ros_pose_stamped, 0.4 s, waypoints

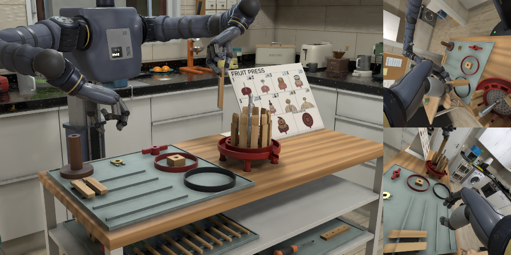R 512 -432 198, 3 20 -98, 58 79 18, 30, tips 15 25 124, 24 70 126, 7 69 125, -10 40 66, -21 39 60. L 601 -33 305, 28 -21 -94, 72 69 6, 3, tips 15 -39 124, 21 -58 123, 3 -56 121, -10 -40 66, -21 -39 59. Base. Camera 1328 -1183 499, -57 78 -27, 81 59 0
right_pose: {position: {x: 0.5123, y: -0.4322, z: 0.1975}, orientation: {x: -0.305, y: -0.947, z: -0.100, w: 0.015}}
right_gripper: {position: 0.0300}
right_thumb: {thumb_x: 0.0149, thumb_y: 0.0246, thumb_z: 0.1243}
right_index: {index_x: 0.0236, index_y: 0.0697, index_z: 0.1258}
right_middle: {middle_x: 0.0067, middle_y: 0.0694, middle_z: 0.1255}
right_ring: {ring_x: -0.0099, ring_y: 0.0400, ring_z: 0.0659}
right_little: {little_x: -0.0212, little_y: 0.0388, little_z: 0.0598}
left_pose: {position: {x: 0.6013, y: -0.0329, z: 0.3046}, orientation: {x: 0.391, y: 0.903, z: -0.042, w: 0.175}}
left_gripper: {position: 0.0031}
left_thumb: {thumb_x: 0.0150, thumb_y: -0.0388, thumb_z: 0.1244}
left_index: {index_x: 0.0210, index_y: -0.0575, index_z: 0.1226}
left_middle: {middle_x: 0.0035, middle_y: -0.0562, middle_z: 0.1207}
left_ring: {ring_x: -0.0101, ring_y: -0.0403, ring_z: 0.0657}
left_little: {little_x: -0.0209, little_y: -0.0389, little_z: 0.0593}
base: {forward: 0.0000, left: 0.0000, turn_left: 0.000}

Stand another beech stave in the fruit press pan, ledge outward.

right_pose: {position: {x: 0.4559, y: -0.4441, z: 0.0920}, orientation: {x: -0.153, y: -0.980, z: 0.019, w: -0.128}}
right_gripper: {position: 0.0301}
right_thumb: {thumb_x: 0.0151, thumb_y: 0.0247, thumb_z: 0.1243}
right_middle: {middle_x: 0.0067, middle_y: 0.0690, middle_z: 0.1255}
right_ring: {ring_x: -0.0100, ring_y: 0.0401, ring_z: 0.0659}
right_little: {little_x: -0.0209, little_y: 0.0392, little_z: 0.0595}
left_pose: {position: {x: 0.6126, y: -0.0136, z: 0.2128}, orientation: {x: 0.408, y: 0.896, z: -0.031, w: 0.170}}
left_gripper: {position: 0.0000}
left_thumb: {thumb_x: 0.0146, thumb_y: -0.0514, thumb_z: 0.1198}
left_index: {index_x: 0.0209, index_y: -0.0530, index_z: 0.1209}
left_middle: {middle_x: 0.0040, middle_y: -0.0508, middle_z: 0.1181}
left_ring: {ring_x: -0.0102, ring_y: -0.0404, ring_z: 0.0655}
left_little: {little_x: -0.0205, little_y: -0.0388, little_z: 0.0594}
